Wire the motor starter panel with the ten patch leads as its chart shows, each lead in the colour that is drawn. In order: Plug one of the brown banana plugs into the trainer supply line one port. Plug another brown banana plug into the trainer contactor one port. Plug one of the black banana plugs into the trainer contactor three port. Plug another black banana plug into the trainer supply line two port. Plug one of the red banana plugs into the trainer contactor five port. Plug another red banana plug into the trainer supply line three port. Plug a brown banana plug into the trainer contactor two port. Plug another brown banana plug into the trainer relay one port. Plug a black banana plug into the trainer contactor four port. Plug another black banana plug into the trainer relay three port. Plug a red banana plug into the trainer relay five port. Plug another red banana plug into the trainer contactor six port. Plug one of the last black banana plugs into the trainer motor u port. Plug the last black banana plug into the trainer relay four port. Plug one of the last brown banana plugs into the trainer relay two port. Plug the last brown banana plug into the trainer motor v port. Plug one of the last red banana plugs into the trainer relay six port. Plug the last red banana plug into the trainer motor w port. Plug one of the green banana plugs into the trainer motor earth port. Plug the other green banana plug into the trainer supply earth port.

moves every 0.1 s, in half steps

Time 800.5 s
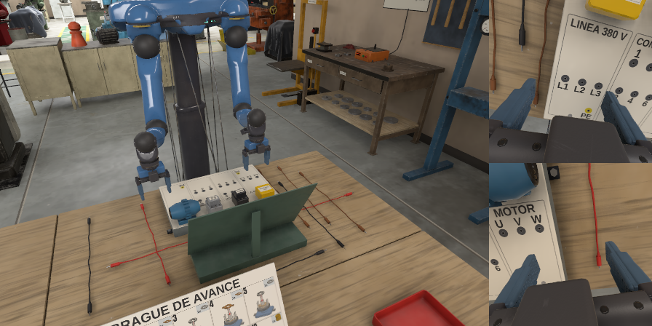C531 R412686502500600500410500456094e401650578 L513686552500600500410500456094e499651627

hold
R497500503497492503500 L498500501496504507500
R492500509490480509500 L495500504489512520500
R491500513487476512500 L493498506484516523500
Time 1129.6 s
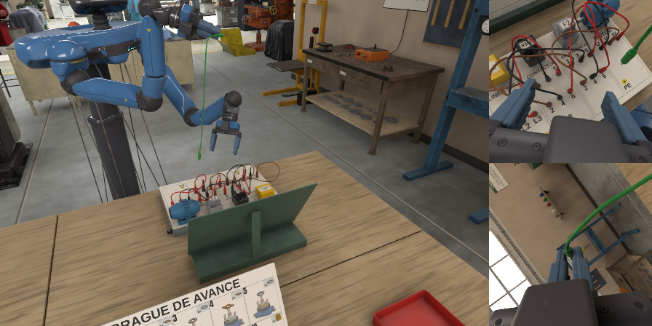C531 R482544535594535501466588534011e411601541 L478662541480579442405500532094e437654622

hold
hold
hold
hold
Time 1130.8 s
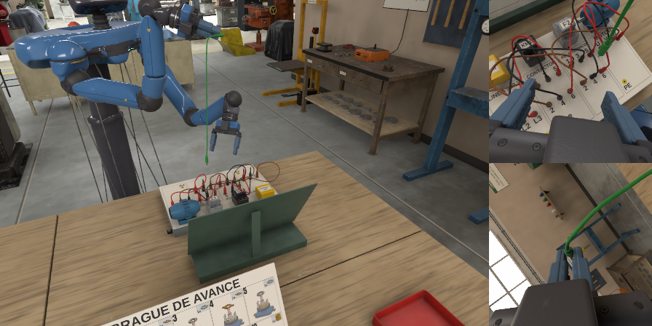C531 R482544535594535501466588534011e411601541 L478662541480579442405500532094e437654622

hold
hold
hold
hold
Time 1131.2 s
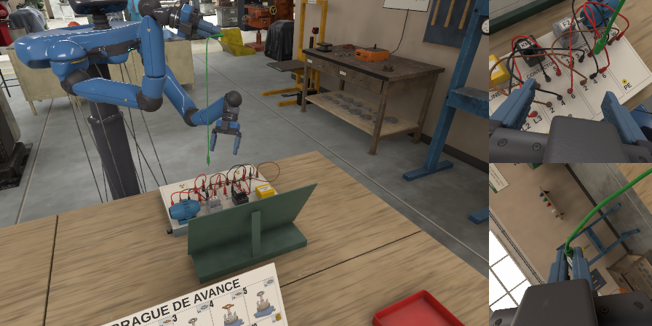C531 R482544535594535501466588534011e411601541 L478662541480579442405500532094e437654622

hold
hold
hold
hold
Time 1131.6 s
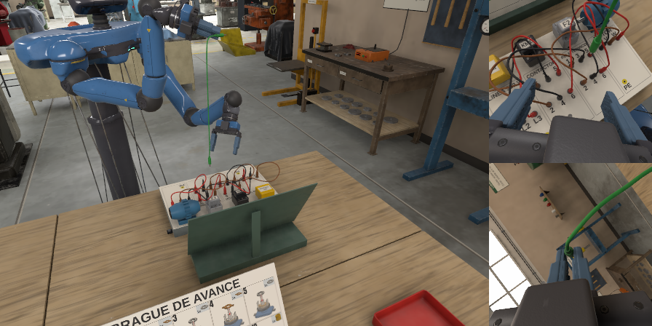C531 R482544535594535501466588534011e411601541 L478662541480579442405500532094e437654622

hold
hold
hold
hold
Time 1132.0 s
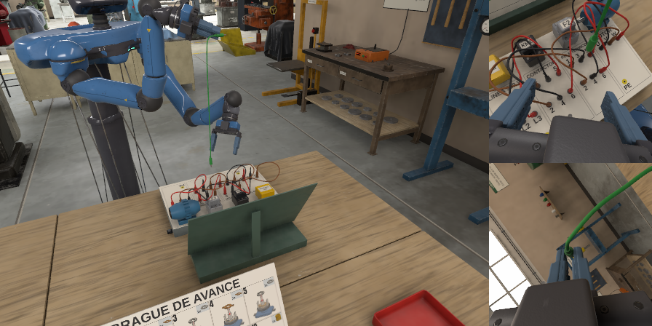C531 R482544535594535501466588534011e411601541 L478662541480579442405500532094e437654622

hold
hold
hold
hold
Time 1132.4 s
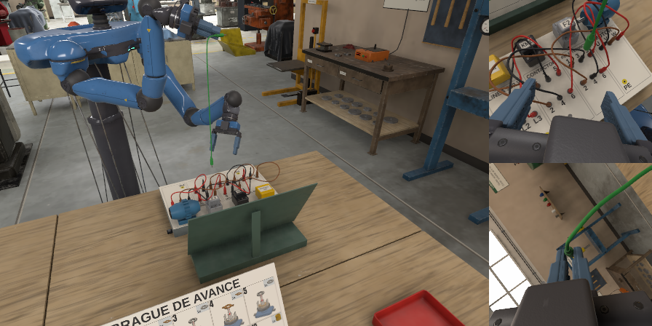C531 R482544535594535501466588534011e411601541 L478662541480579442405500532094e437654622

hold
hold
hold
hold
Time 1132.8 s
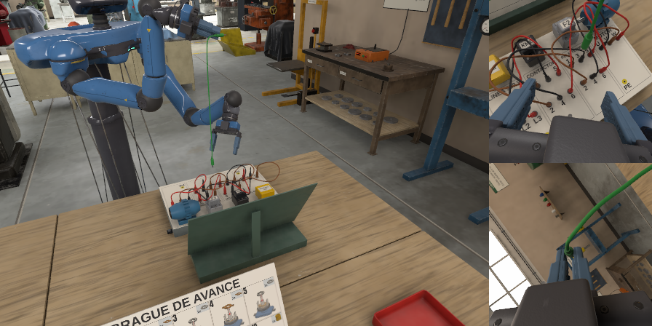C531 R482544535594535501466588534011e411601541 L478662541480579442405500532094e437654622

hold
hold
hold
hold
